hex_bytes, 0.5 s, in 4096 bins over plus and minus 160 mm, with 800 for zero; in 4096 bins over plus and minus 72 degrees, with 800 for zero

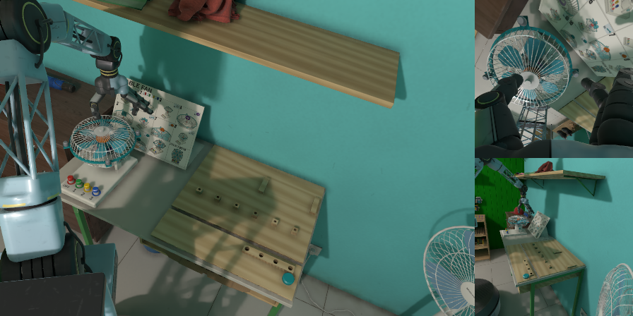R -353 872 1041, 2 100 1, 95 -2 31, 114, tips 0 -73 176, 30 120 162, 0 65 178, -30 125 157. Camera 1151, 10 71 70, 99 -14 0

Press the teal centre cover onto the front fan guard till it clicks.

20AC619297FA7FD86D79D80089A7FB80080080080071A7BF800800800
